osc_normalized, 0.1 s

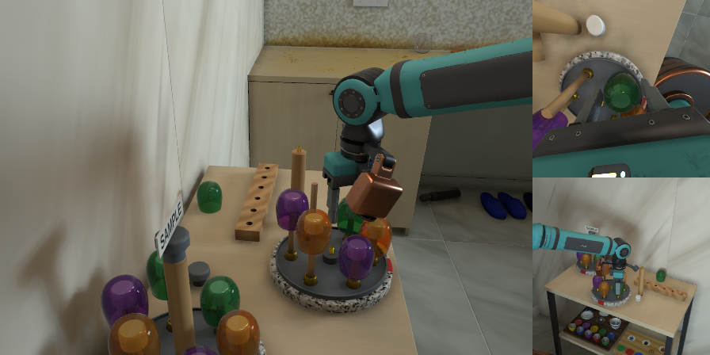R 491 -331 866, 0 0 -100, -95 -32 0, 67. Camera 620 371 1316, 4 -88 -47, -100 -4 0

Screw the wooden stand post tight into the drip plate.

[-0.002, -0.001, 0.010, 0.000, 0.000, 0.000, -0.23]
